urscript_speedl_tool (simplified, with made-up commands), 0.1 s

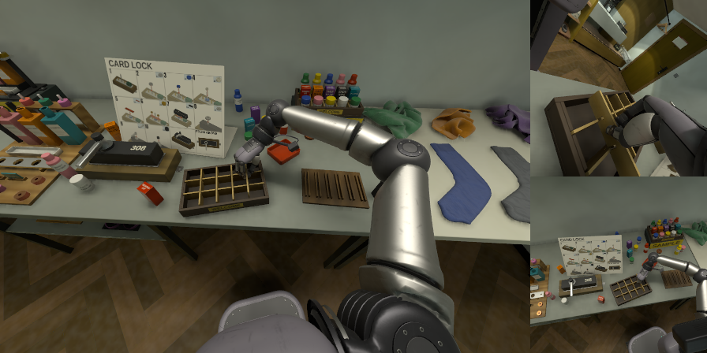R -56 430 346, -12 99 -11, -82 -16 -56, 0, tips 15 35 103, 14 46 105, 4 42 104, -8 32 49. Base. Head -13 52. Camera 493, 0 78 62, 100 0 0

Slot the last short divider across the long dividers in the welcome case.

speedl(in_tool([-0.002, 0.000, 0.003, 0.00, 0.00, 0.00]), a=5)
rq_move(255)
set_thumb([0.000, 0.000, 0.000])
set_index([0.000, 0.000, 0.000])
set_middle([0.000, 0.000, 0.000])
set_ring([0.000, 0.000, 0.000])
set_base([0.000, 0.000, 0.00])
set_head([0.00, 0.00])
